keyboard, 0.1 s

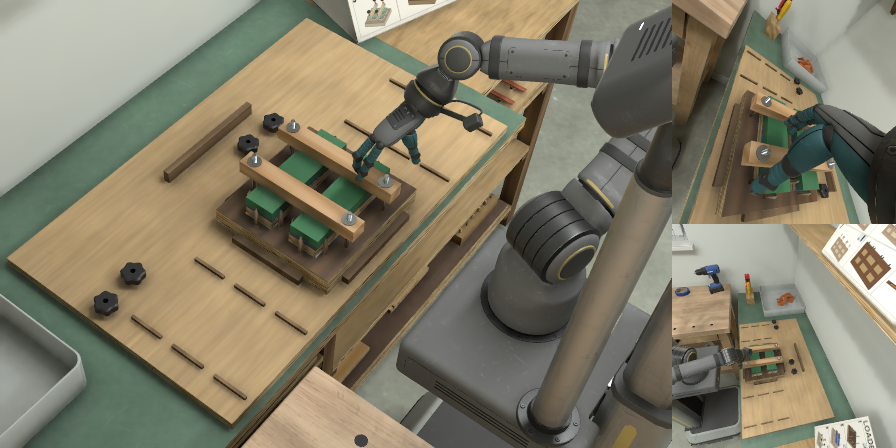R 152 1166 1069, 0 100 0, -92 0 -39, 81, tips 14 -10 104, 17 89 104, 3 81 106. Base. Camera 1326, 5 78 63, 100 -6 0

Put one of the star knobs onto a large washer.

-
